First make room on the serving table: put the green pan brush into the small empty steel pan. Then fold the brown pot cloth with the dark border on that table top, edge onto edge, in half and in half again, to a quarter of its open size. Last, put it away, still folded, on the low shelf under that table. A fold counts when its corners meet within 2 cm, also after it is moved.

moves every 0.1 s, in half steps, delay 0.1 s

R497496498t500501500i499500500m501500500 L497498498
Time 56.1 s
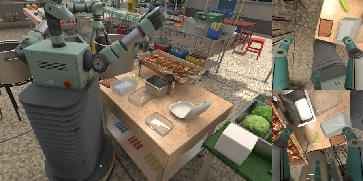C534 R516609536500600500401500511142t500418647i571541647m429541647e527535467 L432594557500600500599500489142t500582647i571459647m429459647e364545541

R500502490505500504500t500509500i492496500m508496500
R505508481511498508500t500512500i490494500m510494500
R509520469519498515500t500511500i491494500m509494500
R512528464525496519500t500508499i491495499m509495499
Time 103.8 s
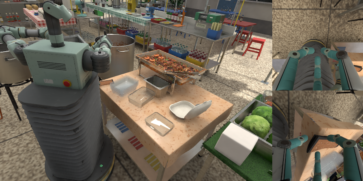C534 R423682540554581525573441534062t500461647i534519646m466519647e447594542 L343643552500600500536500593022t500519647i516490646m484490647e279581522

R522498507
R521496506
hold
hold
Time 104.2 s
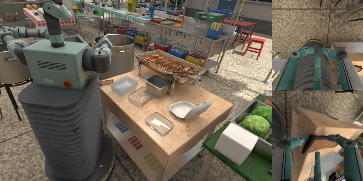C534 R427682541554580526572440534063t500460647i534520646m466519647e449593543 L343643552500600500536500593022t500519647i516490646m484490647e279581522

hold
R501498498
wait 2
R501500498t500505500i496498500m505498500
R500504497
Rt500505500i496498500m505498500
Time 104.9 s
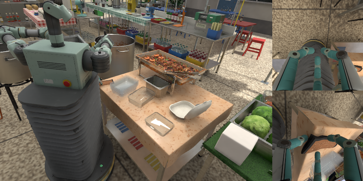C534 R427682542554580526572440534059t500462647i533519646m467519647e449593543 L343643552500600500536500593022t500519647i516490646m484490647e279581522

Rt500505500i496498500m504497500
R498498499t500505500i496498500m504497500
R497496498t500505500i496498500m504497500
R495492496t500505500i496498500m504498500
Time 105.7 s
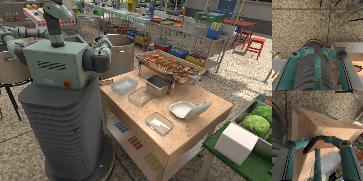C534 R426681541554580526572440534037t500474647i524514646m477513647e448593543 L343643552500600500536500593022t500519647i516490646m484490647e279581522

R498492496t500500499i496498500m504497500e500502500
R498490496t500499500i496498500m505498500e500500500
R497490498t500498500i496498500m505498500e500498500
R497492498i496498500m505498500
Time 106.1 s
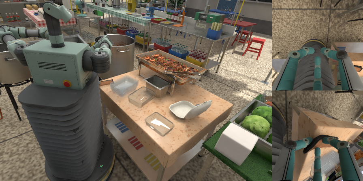C534 R425680541554580526572440534029t500475647i519511646m482510647e448593543 L343643552500600500536500593022t500519647i516490646m484490647e279581522

R497494498i496498500m505497500
R498494496i496498500m505497500
R498494496i496497500m505497500
R498494496i496497500m505497500
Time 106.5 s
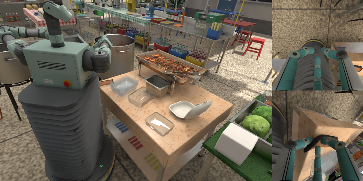C534 R425679541554580526572440534022t500474647i515509647m487507647e448592543 L343643552500600500536500593022t500519647i516490646m484490647e279581522

Ri496497500m505497500
Ri496498500m505497500
Ri495498500m505497500
Ri495498500m505497500
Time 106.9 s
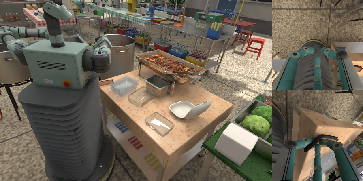C534 R424679540554580526572440534015t500474647i511506647m493504647e447592543 L343643552500600500536500593022t500519647i516490646m484490647e279581522

Ri495497500m505497500
Ri495497500m506497499
Ri494497499
Ri493497499
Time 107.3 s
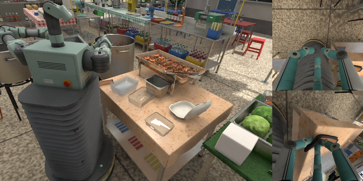C534 R424679540554580526572440534010t500474647i508503648m496501649e447592543 L343643552500600500536500593022t500519647i516490646m484490647e279581522

Rt500503499i494498497m506497497
Rt500512496i484492490m517492489
Rt500519491i475487480m527487479
Rt500521490i471485476m531486474
hold
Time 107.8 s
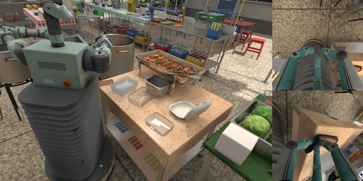C534 R424679540554580526572440534004t500480645i506500647m496498647e447592543 L343643552500600500536500593022t500519647i516490646m484490647e279581522

Rm530487476
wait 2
R504488498497500508500
R507480498493502515500
R513470500490502523500
R517464501487500528500
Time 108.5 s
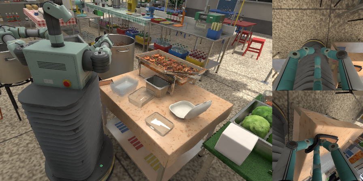C534 R425678540552582524574443535004t500481645i506500647m496498647e450591543 L343643552500600500536500593022t500519647i516490646m484490647e279581522

R523460503485500533500
R529458505482500537500
R536460509481500538500
R540462513481500538500
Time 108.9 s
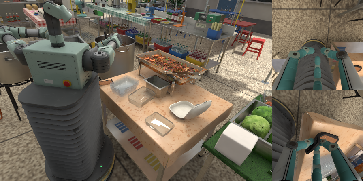C534 R427672541536592516583461539004t500480645i506500647m496498647e469588542 L343643552500600500536500593022t500519647i516490646m484490647e279581522

R545466517483500539500
R548472519483500539500
R551478522483500539500
R553484523484500538500
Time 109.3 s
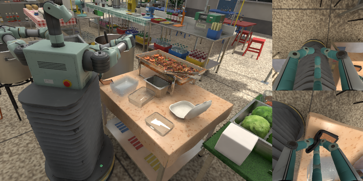C534 R434667543513599506590486542004t500480645i506500647m496498647e493587535 L343643552500600500536500593022t500519647i516490646m484490647e279581522

R552490524482500537500
R553494526481500538500
R552502527483500539500
R549510528483502539500
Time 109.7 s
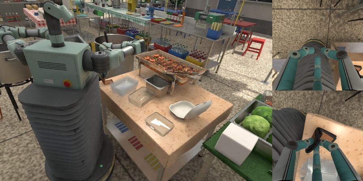C534 R442665547491599495590511542004t500480645i506499647m496498647e511591525 L343643552500600500536500593022t500519647i516490646m484490647e279581522

R547516528483502539500
R543522526483500539500
R539528525484500538500
R533532523484500538500
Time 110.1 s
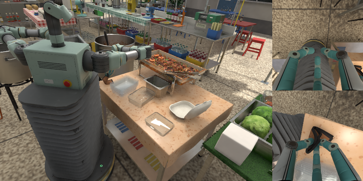C534 R450667552468593484585536539004t500480646i506499647m496497647e521598516 L343643552500600500536500593022t500519647i516490646m484490647e279581522

R527536521484500538500
R519538517484500538500
R513534512486500532500
R508526509488500529500
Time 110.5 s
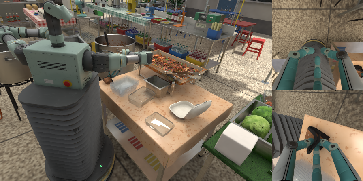C534 R454673556448582475574558534005t500480646i506499647m497497647e523607513 L343643552500600500536500593022t500519647i516490646m484490647e279581522

R505518506490500523500
R503510502494500518500
R500504500
hold
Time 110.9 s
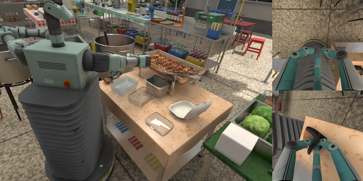C534 R455677557436571471565570530005t500480646i506499647m497497647e521613513 L343643552500600500536500593022t500519647i516490646m484490647e279581522

hold
hold
R500494497501500496500t500516491i475490481m525490480
R501492498504500488500t500505496i494500493m505501493
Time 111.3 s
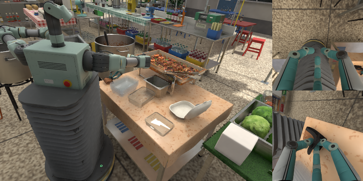C534 R455677557435570470563572529005t500480646i506499647m497497647e520614513 L343643552500600500536500593022t500519647i516490646m484490647e279581522

R503492500509500482500t500491500i516513499m485512499
R504494501510500477500t500487501i522516500m474519500
R506496499512500474500t500485503i525517501m472519501
R507498500515500471500t500492501i515510501m482512501
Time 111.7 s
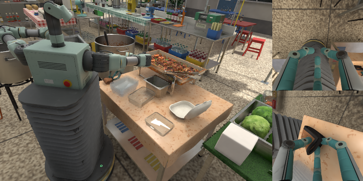C534 R456677557443578473571563532033t500470646i520511646m482510646e521611513 L343643552500600500536500593022t500519647i516490646m484490647e279581522

R507498500516500469500i506504500m493505500
R507498500516500469500i501500501
R507498500514500468500t500501500
R507498500513500470500
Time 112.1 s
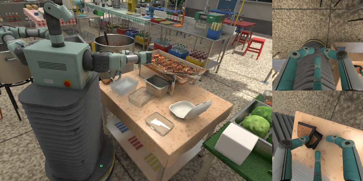C534 R457677558458589481580546537054t500465646i530517646m470518646e522606514 L343643552500600500536500593022t500519647i516490646m484490647e279581522

R507498500515500471500i499500500
R507498500513500472500
R508498499512500474500
R508498499511500476500
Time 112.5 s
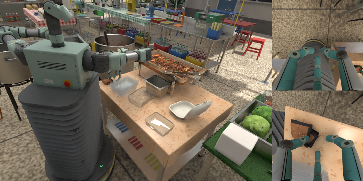C534 R459678559474596488587528540053t500466646i530517647m470518646e521602516 L343643552500600500536500593022t500519647i516490646m484490647e279581522

R508498499510500480500
R506496499509500482500
R503490500507500488500
R501482498506500489500
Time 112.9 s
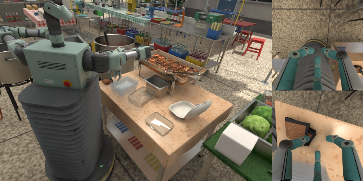C534 R461678559486599494590515541053t500466646i530517647m470518646e520599517 L343643552500600500536500593022t500519647i516490646m484490647e279581522

R500470497506500489500
R496460495505500486500
R488456493507500485500
R480458487505500486500
